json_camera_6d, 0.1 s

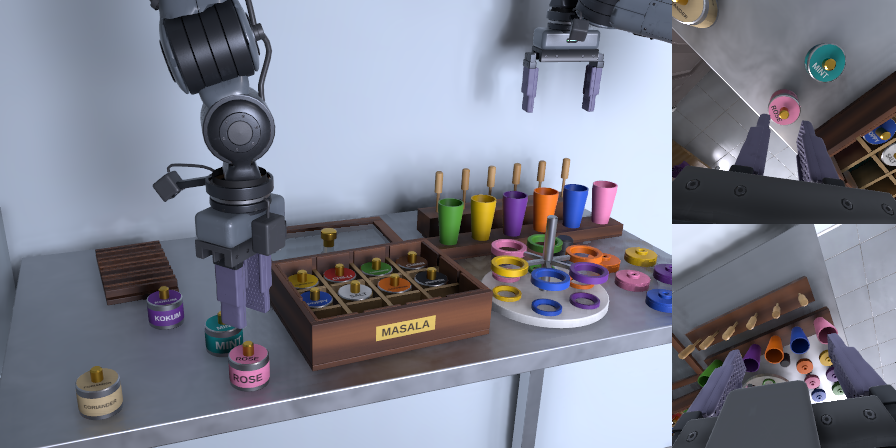R 375 -203 1210, 0 93 37, 100 -3 8, 94. L -100 92 796, 0 93 38, 53 -32 79, 32. Base. Camera 479, 0 -93 -37
{"right": {"position": [0.375, -0.203, 1.210], "rotation": [-0.083, -0.372, 0.925, 0.997, -0.028, 0.078], "gripper": 0.094}, "left": {"position": [-0.100, 0.092, 0.796], "rotation": [-0.850, -0.202, 0.487, 0.527, -0.318, 0.788], "gripper": 0.032}, "base": [0.000, 0.000, 0.000]}

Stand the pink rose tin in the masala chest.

{"right": {"position": [0.375, -0.203, 1.210], "rotation": [-0.083, -0.372, 0.925, 0.997, -0.028, 0.078], "gripper": 0.094}, "left": {"position": [-0.100, 0.098, 0.799], "rotation": [-0.850, -0.203, 0.487, 0.527, -0.316, 0.789], "gripper": 0.032}, "base": [0.000, 0.000, 0.000]}
